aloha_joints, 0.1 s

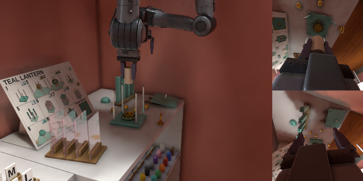R joints -11 6 -2 113 25 -103 32, 360 -289 290, 0 0 -100, -80 -60 0, 94. L joints -3 11 -63 103 44 -93 -54, 240 4 226, 0 0 -100, -96 -28 0, 39. Torso joints 786. Base. Camera -463 950 522, 55 -78 -30, -82 -57 0
[-0.047, 0.190, -1.099, 1.801, 0.775, -1.627, -0.950, 0.41, -0.193, 0.104, -0.034, 1.981, 0.432, -1.802, 0.558, 1.00, 0.786, 0.000, 0.000, 0.000]

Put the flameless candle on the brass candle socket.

[-0.100, 0.145, -1.031, 1.729, 0.746, -1.549, -0.992, 0.31, -0.193, 0.104, -0.034, 1.981, 0.432, -1.803, 0.558, 1.00, 0.786, 0.000, 0.000, 0.000]
